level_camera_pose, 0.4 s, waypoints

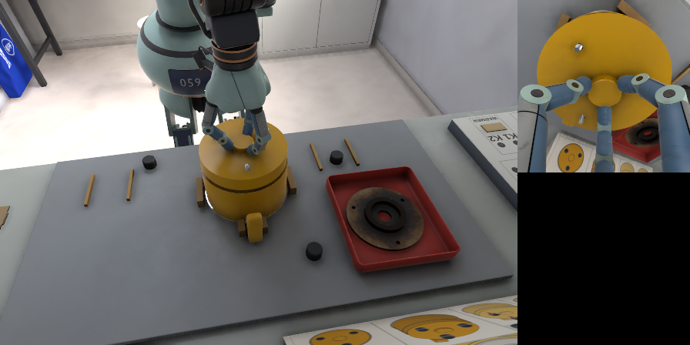R -37 375 411, 0 100 1, 97 0 22, 32, tips 0 -23 146, 22 13 146, -19 12 146. Base. Camera 518, -2 74 67, 100 2 0
R491594353500600501597500522032t500500500i500500500m500500500 B500500500

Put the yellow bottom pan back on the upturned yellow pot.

R491595353500600501597500522017t500514494i481487490m516490492
